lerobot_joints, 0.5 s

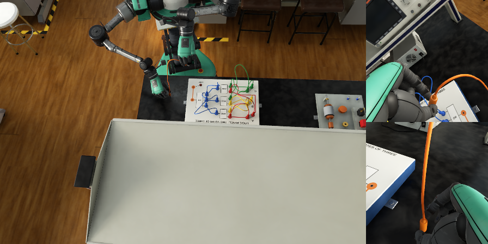R joints 92 63 -89 115 52 -46 85, 580 -145 45, 10 48 -87, 98 -18 2, 11, tips 15 28 124, 15 64 125, 6 43 74, -10 40 66, -21 39 60. L joints 125 11 -72 66 76 -90 40, 602 -35 354, 1 0 -100, -97 26 -1, 1, tips 16 -35 125, 16 -57 126, 7 -45 63, -10 -43 56, -22 -42 51. Torso joints 164. Base. Camera 1359 -93 1396, -40 0 -92, 18 98 -8
{"right_j1.pos": 92.4, "right_j2.pos": 63.5, "right_j3.pos": -89.0, "right_j4.pos": 114.6, "right_j5.pos": 52.1, "right_j6.pos": -45.5, "right_j7.pos": 85.2, "right_grip.pos": 11, "right_thumb_x.pos": 15.2, "right_thumb_y.pos": 27.8, "right_thumb_z.pos": 124.0, "right_index_x.pos": 15.4, "right_index_y.pos": 64.2, "right_index_z.pos": 125.5, "right_middle_x.pos": 6.4, "right_middle_y.pos": 43.1, "right_middle_z.pos": 74.1, "right_ring_x.pos": -9.5, "right_ring_y.pos": 39.9, "right_ring_z.pos": 66.1, "right_little_x.pos": -20.9, "right_little_y.pos": 39.1, "right_little_z.pos": 59.8, "left_j1.pos": 124.6, "left_j2.pos": 10.6, "left_j3.pos": -71.7, "left_j4.pos": 66.4, "left_j5.pos": 75.6, "left_j6.pos": -90.3, "left_j7.pos": 40.4, "left_grip.pos": 1, "left_thumb_x.pos": 15.6, "left_thumb_y.pos": -35.2, "left_thumb_z.pos": 124.6, "left_index_x.pos": 15.8, "left_index_y.pos": -57.4, "left_index_z.pos": 125.6, "left_middle_x.pos": 6.6, "left_middle_y.pos": -44.6, "left_middle_z.pos": 63.4, "left_ring_x.pos": -10.3, "left_ring_y.pos": -43.2, "left_ring_z.pos": 56.2, "left_little_x.pos": -21.8, "left_little_y.pos": -41.5, "left_little_z.pos": 51.2, "t1.pos": 164.2, "forward.pos": 0.0, "left.pos": 0.0, "turn_left.pos": 0.0}

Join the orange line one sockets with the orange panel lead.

{"right_j1.pos": 92.4, "right_j2.pos": 63.5, "right_j3.pos": -89.0, "right_j4.pos": 114.6, "right_j5.pos": 52.1, "right_j6.pos": -45.5, "right_j7.pos": 85.2, "right_grip.pos": 1, "right_thumb_x.pos": 15.3, "right_thumb_y.pos": 33.3, "right_thumb_z.pos": 124.0, "right_index_x.pos": 16.7, "right_index_y.pos": 54.6, "right_index_z.pos": 125.6, "right_middle_x.pos": 6.3, "right_middle_y.pos": 43.3, "right_middle_z.pos": 74.0, "right_ring_x.pos": -9.6, "right_ring_y.pos": 40.0, "right_ring_z.pos": 65.5, "right_little_x.pos": -21.0, "right_little_y.pos": 39.1, "right_little_z.pos": 59.1, "left_j1.pos": 124.6, "left_j2.pos": 10.6, "left_j3.pos": -71.7, "left_j4.pos": 66.4, "left_j5.pos": 75.6, "left_j6.pos": -90.3, "left_j7.pos": 40.4, "left_grip.pos": 0, "left_thumb_x.pos": 16.8, "left_thumb_y.pos": -43.4, "left_thumb_z.pos": 122.4, "left_index_x.pos": 17.1, "left_index_y.pos": -49.3, "left_index_z.pos": 123.2, "left_middle_x.pos": 6.4, "left_middle_y.pos": -45.0, "left_middle_z.pos": 62.7, "left_ring_x.pos": -10.4, "left_ring_y.pos": -43.3, "left_ring_z.pos": 55.8, "left_little_x.pos": -22.0, "left_little_y.pos": -41.6, "left_little_z.pos": 51.5, "t1.pos": 164.2, "forward.pos": 0.0, "left.pos": -0.1, "turn_left.pos": 0.0}
